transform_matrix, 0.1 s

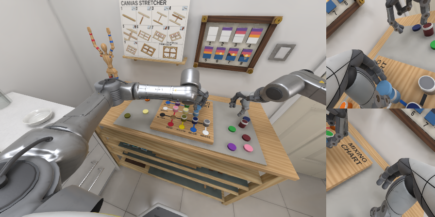R 685 -221 116, 2 1 -100, 95 32 2, 51, tips 13 17 134, 26 84 136, 7 84 136, -11 44 71. L 666 -24 106, 2 -1 -100, -86 50 -2, 31, tips 14 -24 134, 26 -71 136, 7 -72 135, -11 -47 60. Base. Camera 137 24 529, 71 22 -67, 30 -95 0
right matrix: -0.319 0.948 0.024 0.685 0.948 0.318 0.007 -0.221 -0.001 0.025 -1.000 0.116; gripper: 0.051; thumb: 0.013 0.017 0.134; index: 0.026 0.084 0.136; middle: 0.007 0.084 0.136; ring: -0.011 0.044 0.071
left matrix: -0.504 -0.863 0.021 0.666 -0.864 0.504 -0.006 -0.024 -0.005 -0.022 -1.000 0.106; gripper: 0.031; thumb: 0.014 -0.024 0.134; index: 0.026 -0.071 0.136; middle: 0.007 -0.072 0.135; ring: -0.011 -0.047 0.060
base: 0.000 0.000 0.000

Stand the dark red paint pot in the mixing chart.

right matrix: -0.285 0.958 0.022 0.677 0.959 0.285 0.009 -0.268 0.002 0.024 -1.000 0.109; index: 0.026 0.085 0.136
left matrix: -0.504 -0.863 0.021 0.665 -0.864 0.504 -0.008 -0.024 -0.003 -0.022 -1.000 0.106; gripper: 0.016; thumb: 0.015 -0.036 0.132; index: 0.025 -0.065 0.134; middle: 0.007 -0.068 0.134; ring: -0.011 -0.046 0.061
